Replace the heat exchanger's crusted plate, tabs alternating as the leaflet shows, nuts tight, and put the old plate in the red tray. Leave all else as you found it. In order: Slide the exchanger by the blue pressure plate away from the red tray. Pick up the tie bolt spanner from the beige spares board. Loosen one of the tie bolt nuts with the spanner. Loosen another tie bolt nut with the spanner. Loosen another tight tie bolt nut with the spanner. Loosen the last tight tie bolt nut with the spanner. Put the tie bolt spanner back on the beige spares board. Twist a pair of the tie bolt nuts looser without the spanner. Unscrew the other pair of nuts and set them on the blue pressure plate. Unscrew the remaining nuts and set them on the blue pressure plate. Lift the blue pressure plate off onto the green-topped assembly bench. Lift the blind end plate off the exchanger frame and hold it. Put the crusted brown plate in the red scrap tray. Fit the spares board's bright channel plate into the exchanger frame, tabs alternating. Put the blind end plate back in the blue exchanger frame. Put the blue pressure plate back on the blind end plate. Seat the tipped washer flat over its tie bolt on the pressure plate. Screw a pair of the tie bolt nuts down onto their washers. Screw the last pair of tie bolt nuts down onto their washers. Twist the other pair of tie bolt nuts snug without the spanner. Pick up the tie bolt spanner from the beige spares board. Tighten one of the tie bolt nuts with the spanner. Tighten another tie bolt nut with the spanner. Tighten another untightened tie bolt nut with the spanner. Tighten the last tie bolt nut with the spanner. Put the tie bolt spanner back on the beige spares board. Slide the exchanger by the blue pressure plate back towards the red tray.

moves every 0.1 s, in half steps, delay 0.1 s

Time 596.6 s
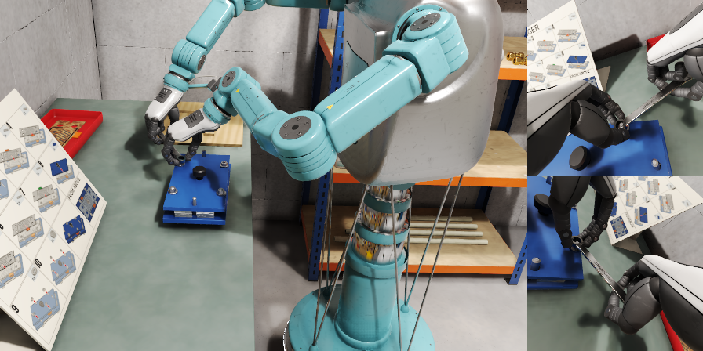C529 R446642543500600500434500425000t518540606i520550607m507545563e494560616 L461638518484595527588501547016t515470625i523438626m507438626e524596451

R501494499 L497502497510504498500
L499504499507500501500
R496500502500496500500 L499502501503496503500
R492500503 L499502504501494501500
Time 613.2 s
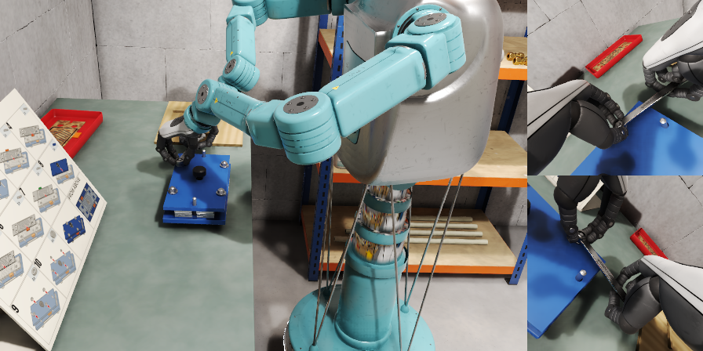C529 R467647546500600500400500492000t518541606i521551608m507545562e495571616 L460640519503598521596503472013t516466623i523438625m506438625e523583442

Lt501488496i499504498m500508497
Lt500491498i499503499m500506498
Lt500493498i499502499m500505498
Lt500494498
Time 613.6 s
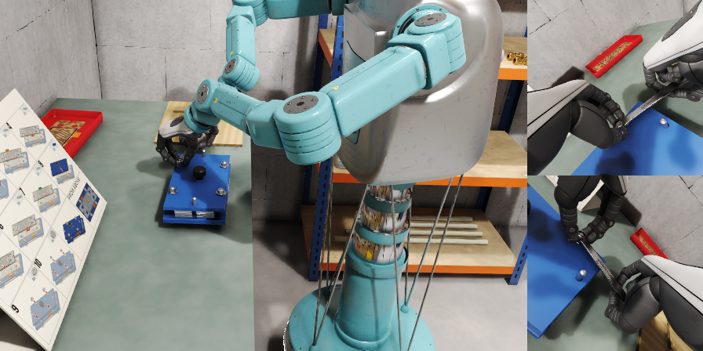C529 R467647546500600500400500492000t518541606i521551608m507545562e495571616 L460640519503598521596503472013t515467624i523438625m506438625e523583442

Lt500495499i500501500m500504499
R500496500 L500498500
R500494500 L500494500
R500490500 L500488500t500495499m500504498
R500486500 L500486500t500497499i500501500
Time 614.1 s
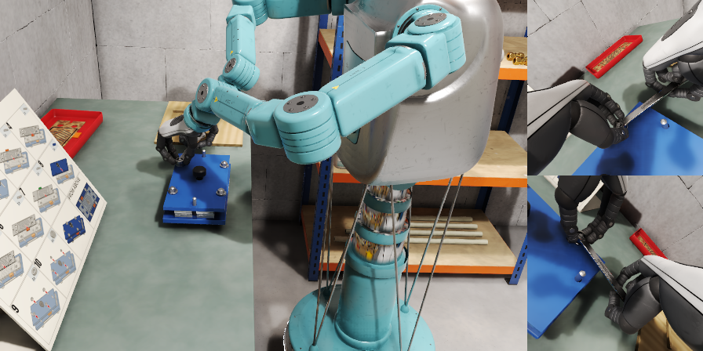C529 R467646546500600500400500492000t518541606i521551608m507545562e495571616 L460639519503598521596503472014t515467624i523438625m506438626e523582442

R500482500e497482500 L501482501t500498499i500499500m500503499
R500478500 L501478501t500499499m500502499
R500472500 L500472500
R500470500 L499472499t500496499i500501500m500503499
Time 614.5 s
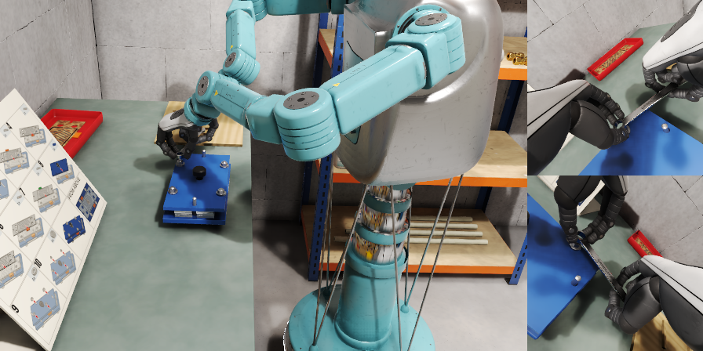C529 R467641546500600500400500492000t518541606i521551608m507545562e495567617 L460634519503598521596503472016t515468624i523437625m506438625e523580441

R500480500 L500480500t500492498i500503499m500504498
R500492500 Lt501489497i499505499m500506498
hold
Li499503499
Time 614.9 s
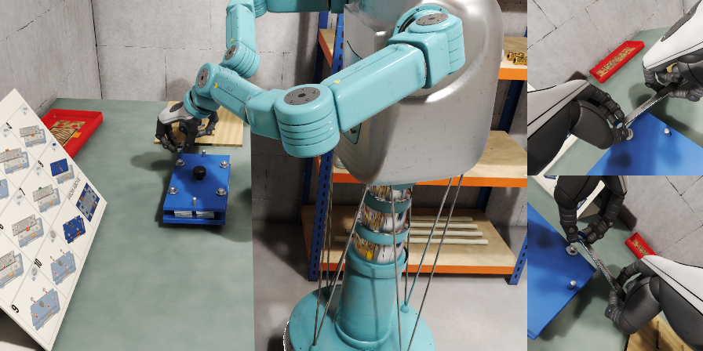C529 R467639546500600500400500492000t518541606i521551608m507545562e495566617 L460632519503598521596503472013t516467624i523439625m507438625e523579441

Lt500491498i500503499
R493500507500492500500 L502500504499492499500t500493498i500502499
R481498518500478500500 L503500511500476497500e489502514
R473496526500466500500 L505498521500466497500t500495499i500501500m499505498
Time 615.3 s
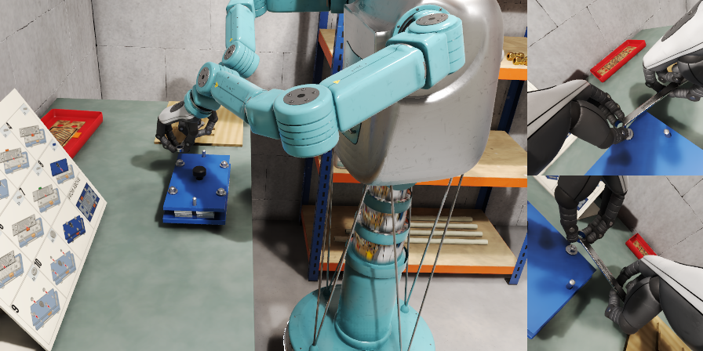C529 R465639547500600500401500485000t518541606i521551608m507545562e495565620 L461632520502598521598502479014t515467624i523438625m507438625e522580442

R468496528500462500500 L506496525499462499500m500504498
R467496526500460500500 L506496525499462499500t500496499
R467498524500460500500e509478531 L505498524500460500500i500501500
R467498521500462500500 L505498524500460500500t500497499i500499500m500503499
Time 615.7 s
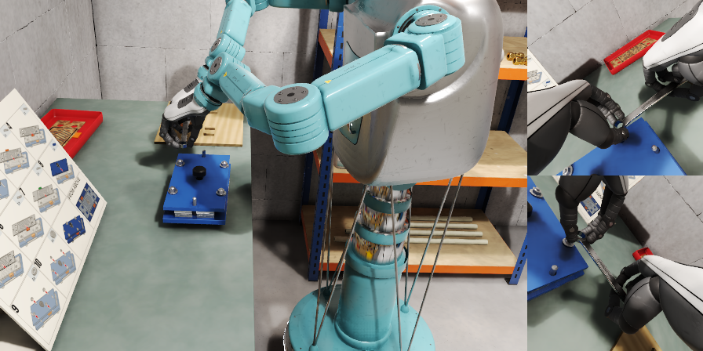C529 R459638553500600501409501458000t518541606i521551608m507545562e498562629 L462631525498598521600501507014t515468624i524438625m507439625e518582449

R467496518500462500500 L506496525500462500500
R469498515499462499500 L506496525500462500500t500498499m499502499
R469498515499462499500 L505498527499462501500t500497499m499503499
R471498511500462500500 L505500527499462501500t500495499i500501500e482506557
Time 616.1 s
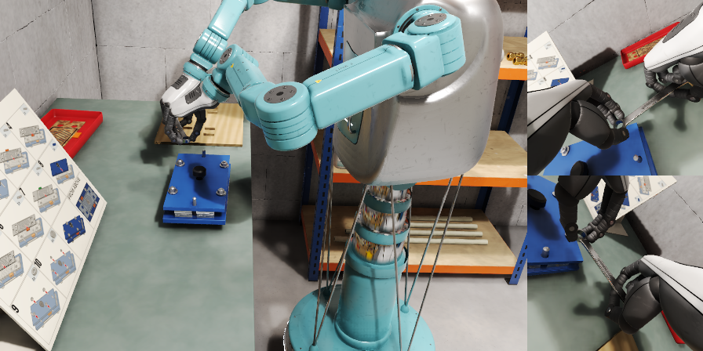C529 R452638556501600500424501435000t518541606i521551608m507545562e498558631 L463630530492598519594501534015t515468624i524437625m506438625e515585460

R471496508500460500500 L505500524500462500500t500492498i500503499m500505498
R472496507500460500500 L505498524500462500500t500491498i499504499m500506498
R472498504500462500500 L506500525499462499500i499503499
R475500501500462500500 L505500527499462499500t500493498
